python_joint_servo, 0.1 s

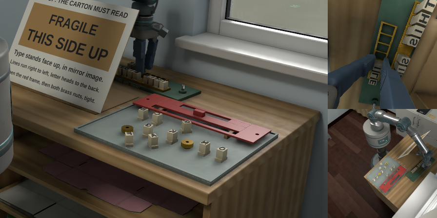R joints -19 73 59 -1 49 -84, 701 228 36, -1 -1 -100, -97 -23 1, 19. Torso joints 349. Base. Camera -241 -1151 576, 56 74 -37, 81 -58 6
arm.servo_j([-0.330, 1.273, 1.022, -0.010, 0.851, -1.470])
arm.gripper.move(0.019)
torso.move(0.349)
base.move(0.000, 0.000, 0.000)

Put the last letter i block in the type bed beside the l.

arm.servo_j([-0.330, 1.280, 1.017, -0.010, 0.847, -1.470])
arm.gripper.move(0.014)
